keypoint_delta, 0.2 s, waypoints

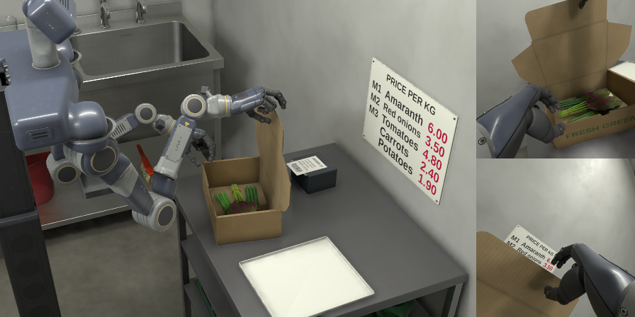R 101 870 1565, 75 64 14, 63 -76 12, 45, tips 15 17 124, 24 77 125, 7 77 125, -10 40 66, -22 39 60. L -112 1109 1679, 36 87 -33, -92 27 -30, 27, tips 15 -26 124, 23 -67 125, 6 -68 125, -10 -41 66, -22 -39 60. Base. Camera 1247, 0 55 84, 100 0 0

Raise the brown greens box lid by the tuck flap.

R501507501504497500498504499t500505500i500498500m499497500r500500499l500500500 L499511500495500499504498501t500500500i500500500m500501500r500500500l501500500 B500500500
